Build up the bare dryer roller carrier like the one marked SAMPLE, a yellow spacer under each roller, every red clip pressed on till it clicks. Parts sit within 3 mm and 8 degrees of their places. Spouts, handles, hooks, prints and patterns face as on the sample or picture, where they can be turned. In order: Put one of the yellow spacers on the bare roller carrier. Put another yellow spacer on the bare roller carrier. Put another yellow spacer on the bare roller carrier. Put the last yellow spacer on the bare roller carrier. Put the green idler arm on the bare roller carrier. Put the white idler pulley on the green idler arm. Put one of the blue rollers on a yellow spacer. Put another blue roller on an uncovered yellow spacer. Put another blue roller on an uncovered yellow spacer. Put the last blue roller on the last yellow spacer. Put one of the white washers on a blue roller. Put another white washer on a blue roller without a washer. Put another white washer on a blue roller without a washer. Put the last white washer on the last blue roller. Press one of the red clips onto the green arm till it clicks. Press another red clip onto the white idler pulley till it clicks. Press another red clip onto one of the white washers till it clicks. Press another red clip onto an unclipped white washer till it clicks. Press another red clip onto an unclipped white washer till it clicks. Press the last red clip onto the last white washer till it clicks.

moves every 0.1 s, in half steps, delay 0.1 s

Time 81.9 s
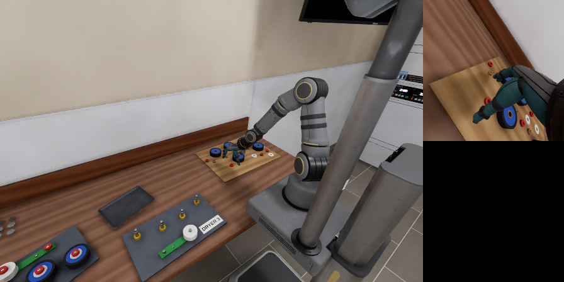C531 R532657469500600499425500566081t513489603i518587605m504590606e588547420

R565510616502516500500
R556522599502514500500
R545532577500510500500
R529538550
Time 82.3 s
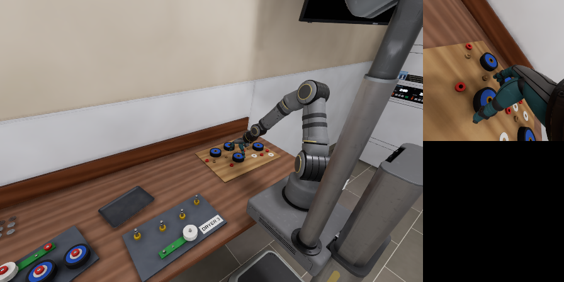C531 R543659488500600500432500573081t513489603i518587605m504590606e595553430

R518538531
R507528514
hold
hold
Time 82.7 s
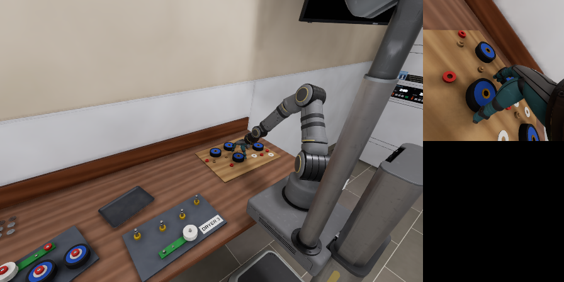C531 R546665493500600500433500574081t513489603i518587605m504590606e597558436

R500500500500502500500
hold
hold
hold
